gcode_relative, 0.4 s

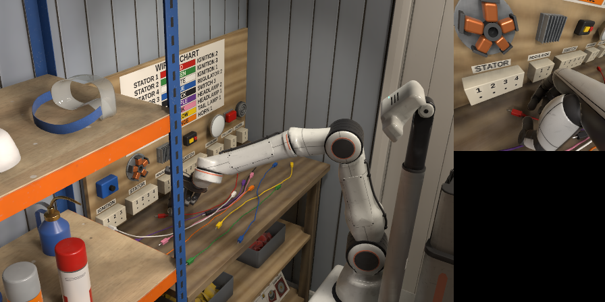R 703 137 28, 31 27 -91, 64 -77 -1, 5, tips 25 47 155, 25 86 157, 9 62 105, -14 57 94, -31 55 84. Base. Camera -291 1284 1011, 50 -74 -45, -83 -56 1

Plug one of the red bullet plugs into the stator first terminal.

G91 G1 X1.1 Y-1.1 Z-1.9 A0.1 B-0.2 C0.2 S5.1
